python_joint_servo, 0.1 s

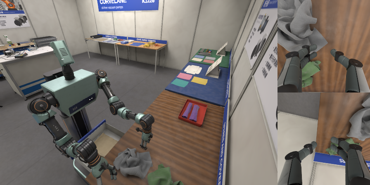R joints 26 0 108 1 -104 -105, 606 -236 968, 50 1 -87, -24 96 -13, 36, tips 0 -27 146, 12 26 147, -12 26 147. L joints 51 -17 57 -11 -108 -80, 635 92 917, 1 1 -100, -2 100 1, 36, tips 0 27 145, 12 -26 147, -12 -26 147. Torso joints 700. Base. Camera 899 -388 1716, -47 69 -55, 83 55 -2
right.servo_j([0.455, 0.000, 1.883, 0.011, -1.809, -1.840])
right.gripper.move(0.036)
right.move_thumb(0.000, -0.027, 0.146)
right.move_index(0.012, 0.026, 0.147)
right.move_middle(-0.012, 0.026, 0.147)
left.servo_j([0.890, -0.288, 0.991, -0.200, -1.890, -1.392])
left.gripper.move(0.036)
left.move_thumb(0.000, 0.027, 0.145)
left.move_index(0.012, -0.026, 0.147)
left.move_middle(-0.012, -0.026, 0.147)
torso.move(0.700)
base.move(0.000, 0.000, 0.000)

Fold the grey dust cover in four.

left.servo_j([0.882, -0.286, 0.924, -0.196, -1.817, -1.384])
left.gripper.move(0.029)
left.move_thumb(0.000, 0.024, 0.145)
left.move_index(0.012, -0.023, 0.146)
left.move_middle(-0.012, -0.023, 0.146)
